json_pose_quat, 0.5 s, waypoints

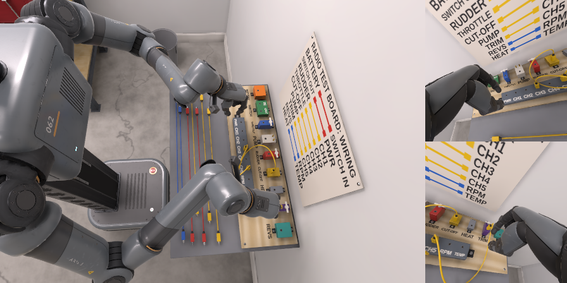R 601 -207 149, 7 9 -99, 96 -26 4, 7, tips 17 30 124, 25 63 125, 6 44 75, -13 40 67. L 553 103 142, 3 -9 -100, -96 -29 0, 7, tips 17 -29 124, 25 -63 125, 6 -43 75, -13 -40 67. Base. Camera 418 -299 850, 7 38 -92, 100 -7 5
{"right": {"position": [0.601, -0.207, 0.149], "rotation": [0.016, -0.791, -0.608, -0.057], "gripper": 0.007, "thumb": [0.017, 0.030, 0.124], "index": [0.025, 0.063, 0.125], "middle": [0.006, 0.044, 0.075], "ring": [-0.013, 0.040, 0.067]}, "left": {"position": [0.553, 0.103, 0.142], "rotation": [0.027, 0.802, -0.596, 0.041], "gripper": 0.007, "thumb": [0.017, -0.029, 0.124], "index": [0.025, -0.063, 0.125], "middle": [0.006, -0.043, 0.075], "ring": [-0.013, -0.040, 0.067]}, "base": [0.000, 0.000, 0.000]}

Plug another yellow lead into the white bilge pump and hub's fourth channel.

{"right": {"position": [0.504, -0.273, 0.106], "rotation": [-0.200, -0.759, -0.607, 0.126], "gripper": 0.008, "thumb": [0.017, 0.029, 0.124]}, "left": {"position": [0.489, 0.162, 0.098], "rotation": [-0.187, 0.767, -0.594, -0.152], "gripper": 0.008, "thumb": [0.017, -0.028, 0.124]}}
